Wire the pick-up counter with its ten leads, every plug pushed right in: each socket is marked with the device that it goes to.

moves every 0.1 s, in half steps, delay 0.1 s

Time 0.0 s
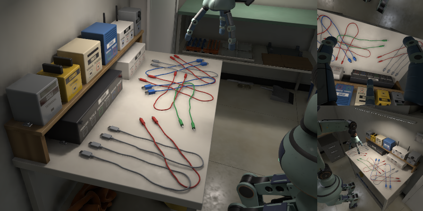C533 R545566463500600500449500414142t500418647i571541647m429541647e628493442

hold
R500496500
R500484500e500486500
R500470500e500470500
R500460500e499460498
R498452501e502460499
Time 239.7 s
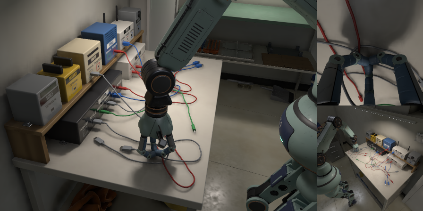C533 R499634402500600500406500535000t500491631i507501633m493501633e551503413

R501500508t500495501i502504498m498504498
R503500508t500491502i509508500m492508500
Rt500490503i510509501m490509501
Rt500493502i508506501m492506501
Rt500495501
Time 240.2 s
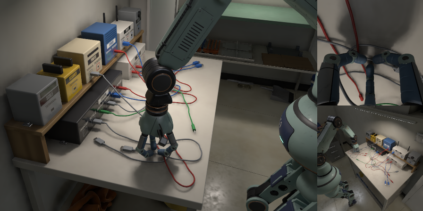C533 R499634403500600500406500535020t500481633i516509633m485509633e551503413

R500498500
R500490500
R500476500
R500462500
R500454500t500502500
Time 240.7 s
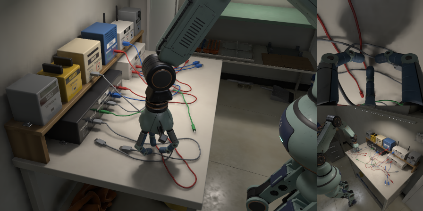C533 R499629403500600500406500535024t500479633i517510632m483510632e553499414

R500468500
hold
hold
hold
R489500506500496500500
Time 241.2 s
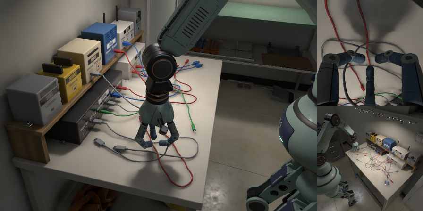C533 R499625403500600500406500535023t500481633i517510632m483510632e555497414

R476500515500492500500
R457502528500488500500
R440502539500484500500
R434502541500480500500
R434502541501480502500
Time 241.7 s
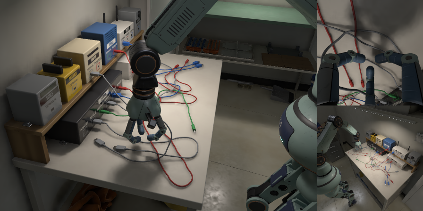C533 R487625411500600499402500522023t500481633i517510632m483510632e550504418

R451500530501486502500
R471500519500490500500
R486500509
hold
hold
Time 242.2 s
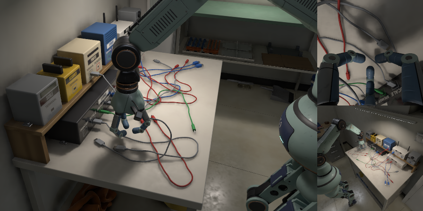C533 R479625416500600499401500514023t500481633i517510632m483510632e547509421

hold
R504510488501496502500t500502499i497498499m502498499
R506520476501490502500t500508495i490494494m510494494
R509532467502484499500t500504498i496497498m504497498
R510540462502482499500t500509495i489494493m511494493
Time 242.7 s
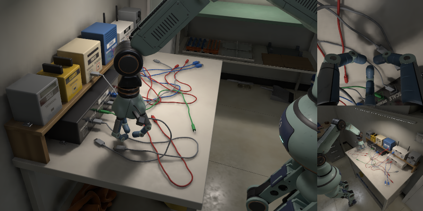C533 R480629412500600500400500507010t500486630i510506629m489506629e546511418

R509538471500486500500t500497503i504502504m497502504
R506532487
R502524495
R499514498
R500510500i503503502
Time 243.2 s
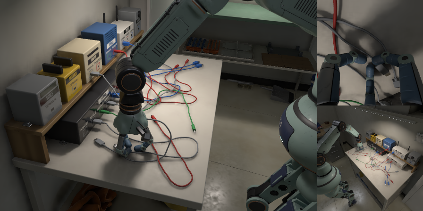C533 R482637408500600500400500501014t500484633i511506630m487508633e544515415

Ri504503503
Ri505504504m499501500
Ri505504505
R500506500i506505505
R500498500i507505506m498500501
R500492500
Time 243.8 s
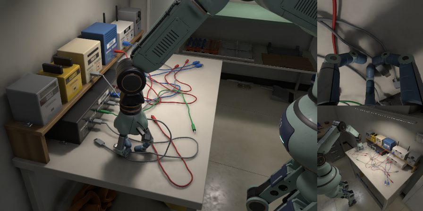C533 R482637408499600500400499501015t500484632i512507630m486508632e545514416

R499492496i507505506m499500500
R498498494m501500500
R499504496i504502503m501500500
R500510500
R500512500i503501502
